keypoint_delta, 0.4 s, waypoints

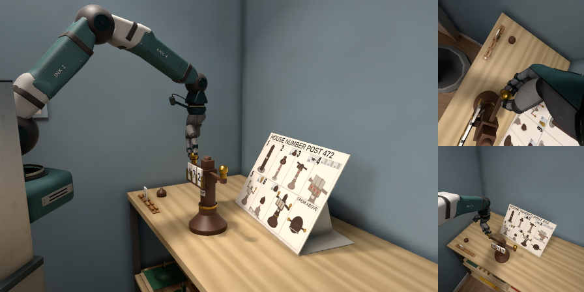R -83 239 1075, 14 80 -59, -19 60 78, 18, tips 15 29 124, 24 63 125, 6 61 125. Base. Camera 1278, 0 19 98, 100 0 0

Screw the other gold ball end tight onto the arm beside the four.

R565500485357510545395492514t502513496i499494499m500496498 B500500500
